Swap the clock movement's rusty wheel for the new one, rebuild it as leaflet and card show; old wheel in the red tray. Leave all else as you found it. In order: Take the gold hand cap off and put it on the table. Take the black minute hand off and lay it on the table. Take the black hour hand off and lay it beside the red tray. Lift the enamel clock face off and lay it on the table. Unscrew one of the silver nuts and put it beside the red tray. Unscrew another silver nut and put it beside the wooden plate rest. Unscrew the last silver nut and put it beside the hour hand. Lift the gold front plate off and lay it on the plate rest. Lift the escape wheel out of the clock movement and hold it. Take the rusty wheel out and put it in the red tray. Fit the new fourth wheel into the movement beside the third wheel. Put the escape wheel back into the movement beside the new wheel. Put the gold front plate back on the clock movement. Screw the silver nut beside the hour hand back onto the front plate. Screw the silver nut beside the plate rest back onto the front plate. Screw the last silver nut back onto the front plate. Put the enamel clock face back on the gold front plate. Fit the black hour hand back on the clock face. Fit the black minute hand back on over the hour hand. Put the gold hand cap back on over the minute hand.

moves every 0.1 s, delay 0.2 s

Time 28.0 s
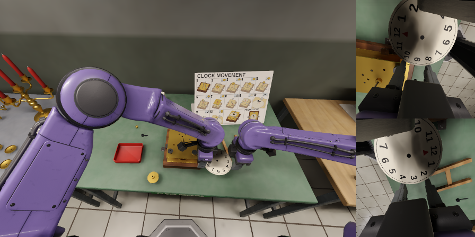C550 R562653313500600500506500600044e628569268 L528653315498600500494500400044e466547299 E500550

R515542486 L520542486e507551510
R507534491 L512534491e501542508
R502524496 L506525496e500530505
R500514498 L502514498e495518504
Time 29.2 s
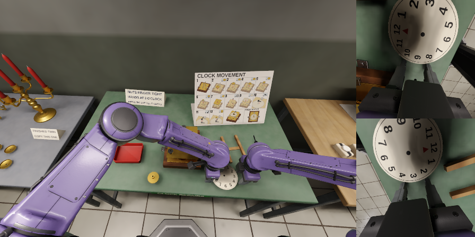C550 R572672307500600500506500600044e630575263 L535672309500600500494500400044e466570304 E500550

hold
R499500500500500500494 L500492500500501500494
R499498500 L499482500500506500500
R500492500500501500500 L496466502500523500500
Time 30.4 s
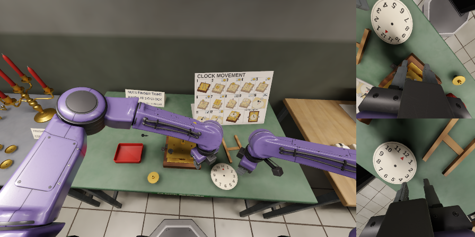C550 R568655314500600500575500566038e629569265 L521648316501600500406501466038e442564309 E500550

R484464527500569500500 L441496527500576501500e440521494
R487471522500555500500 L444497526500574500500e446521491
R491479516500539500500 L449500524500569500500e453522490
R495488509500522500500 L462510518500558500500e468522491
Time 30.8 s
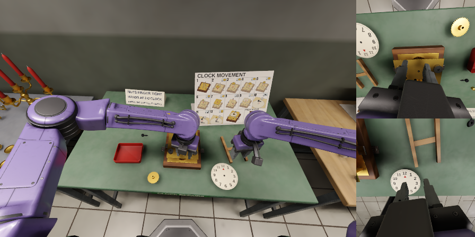C550 R563643323500600500600500496038e625562272 L503645324500600500412500548038e423570307 E500550

L474520511500546501500e480523493
L487524506500530501500
L495521502
L499514501
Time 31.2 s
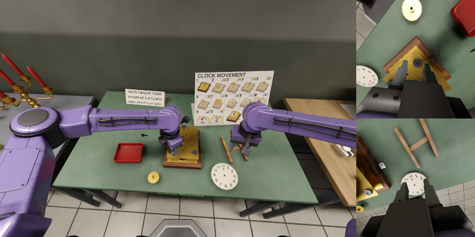C550 R562640325500600500597500477038e624560274 L493650329500600500451500587038e414578305 E500550

hold
R499500500
hold
hold
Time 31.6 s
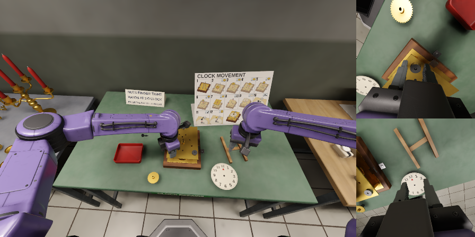C550 R562641325500600500597500477038e623560274 L492654329500600500456500590038e414580305 E500550

L500500499
L500500499500500500462
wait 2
L500500499
L500500499500487500500
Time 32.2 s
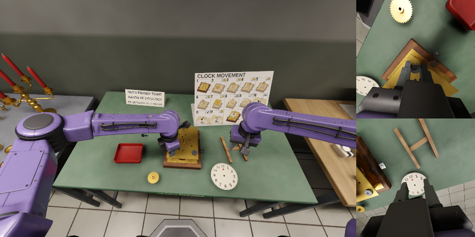C550 R562641325500600500597500477038e623560274 L492654329500600500456500590024e414580305 E500550

L500500499500463500500e501493501
L500500499500440500500
L500500499500427500500e504486502
L500500499500422500500
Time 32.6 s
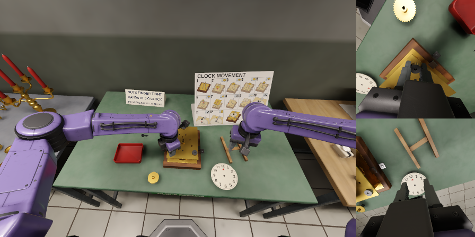C550 R562640325500600500597500477038e623560274 L492654329500600500438500578024e415577305 E500550

L500500499500421500500e503484501
L500500499500420500500
L500500499500419500500e505484501
L500500499500419500500
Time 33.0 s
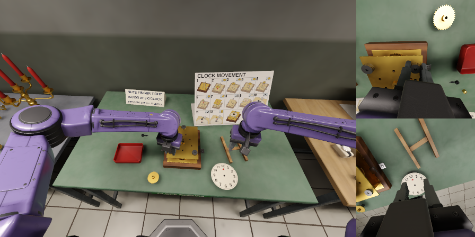C550 R562640325500600500597500477038e623559274 L492654329500600500400500504024e416572305 E500550

L500500499500420500500e508483501
L500500499500420500500
L500500500500420500500e509481500
L500500500500419500500
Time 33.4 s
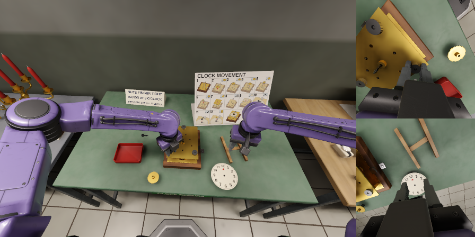C550 R562640325500600500597500477038e623559274 L492654329500600500434500424024e418566306 E500550

L500500500500419500500e511479499
L500500500500419500500
L500500500500420500500e514478498
L500500500500420500500
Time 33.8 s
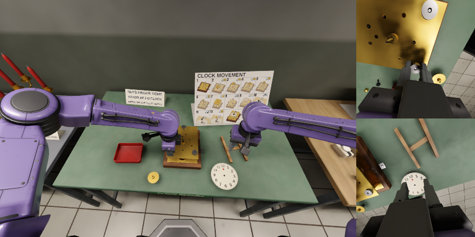C550 R562640325500600500597500477038e623559274 L492653330500600500518500402024e422558306 E500550

L500500500500420500500e516478497
L500500500499420500500
L500500500499420500500e520477495
L500500500499419500500e523476494
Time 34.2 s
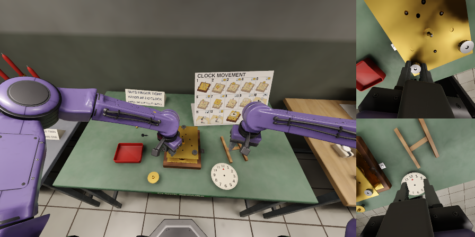C550 R562640325500600500597500477038e623559274 L492653330500600500588500453024e427551305 E500550

L500500500500419500500
L499500500500433501500e522480493
L499500500500457501500
hold
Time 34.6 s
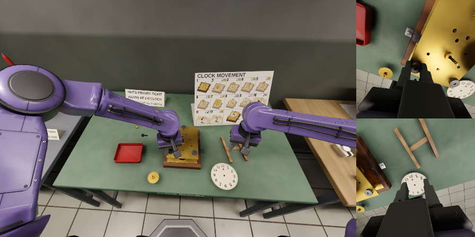C550 R562640325500600500597500477038e623560274 L492654329500600500592500539024e435543302 E500550

hold
hold
hold
L499500500500500500510
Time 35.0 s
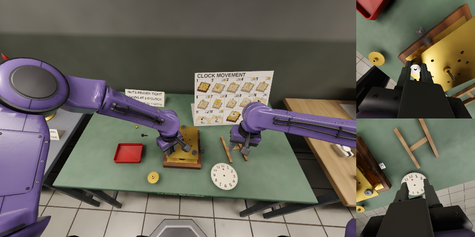C550 R562640325500600500597500477038e623559274 L492653329500600500578500562024e436542302 E500550

L499500500500500500509
hold
hold
L501500500500504501500
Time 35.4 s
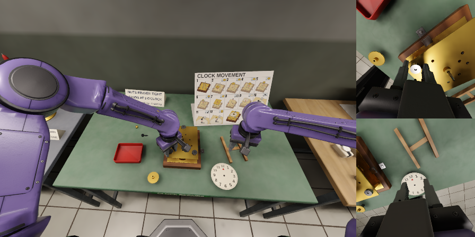C550 R562640325500600500597500477038e623559274 L492654329500600500578500562033e436542302 E500550

L501500500500525500500
L501500500500549500500e483516506
L500500500500568500500
L499500500500576500500e475525507
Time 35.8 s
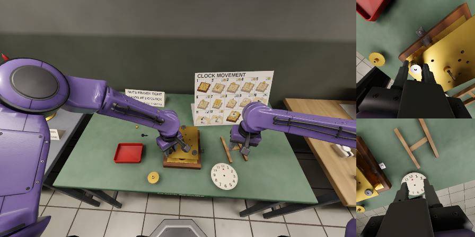C550 R562640325500600500597500477038e623559274 L492654329500600500586500551033e434544303 E500550

L499500500500579500500
L500500500500580500500e478527506
L500500500500580500500
L500500500500580500500e482526504
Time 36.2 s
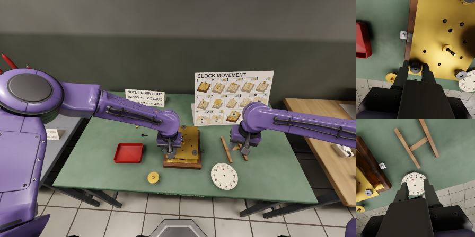C550 R562640325500600500597500477038e623559274 L492653329500600500596500471033e427551305 E500550

L499500501500580500500
L500500500500580500500e486525502
L500500500500580499500
L500500500500580499500e487522500
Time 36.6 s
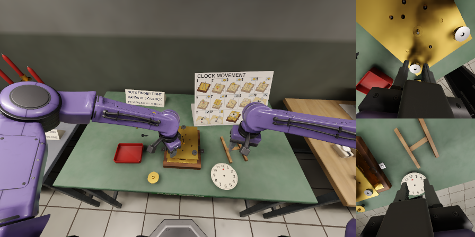C550 R562640325500600500597500477038e623560274 L492654329500600500537500407033e422560306 E500550

L500500500500580499500e489522500
L500500500501580500500
L500500500501580500500e493522500
L500500500501580500500
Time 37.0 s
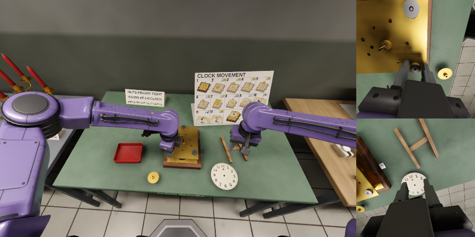C550 R562640325500600500597500477038e623559274 L492653329500600499451500413033e418566306 E500550

L500500500500580500500e493522499
L500500500500580500500
L500500500500581500500e494519498
L499500500500581500500
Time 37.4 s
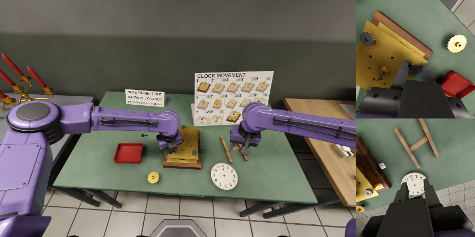C550 R562640325500600500597500477038e623560274 L492654329500600500401500484033e416573305 E500550

L499501500500580500500e496518498
L500500500500576499500
L500500500500555499500
L500500500500532500500
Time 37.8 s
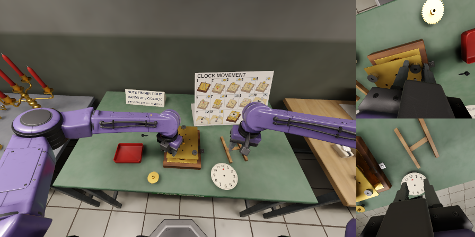C550 R562640325500600500597500477038e623560274 L492653329500600500426500567033e414578305 E500550

hold
hold
hold
hold
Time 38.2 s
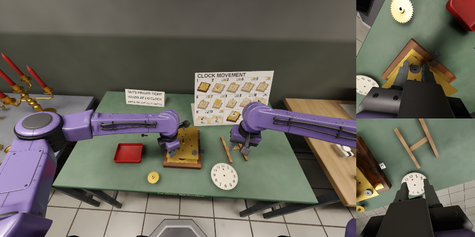C550 R562640325500600500597500477038e623559274 L492653329500600500456500590033e414579305 E500550

L500500500500499500467
hold
hold
hold
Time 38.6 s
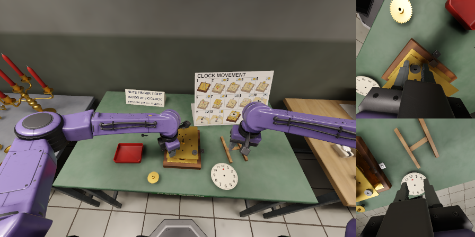C550 R562640325500600500597500477038e623559274 L492653329500600500456500590024e414579305 E500550

L500500500500487500500e500500500
L500500500500463500500
L500500500500441500500e501490501
L500500500500427500500
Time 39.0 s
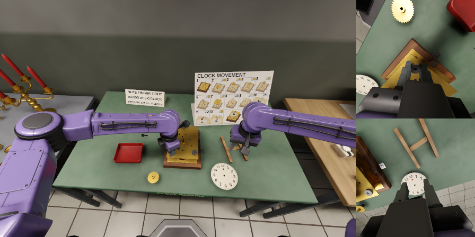C550 R562640325500600500597500477038e623559274 L492653329500600500445500583024e414579305 E500550

L500500500500422500500e503486502
L500500500500420500500
L500500500500420500500e504483501
L500500500500420500500e505482501
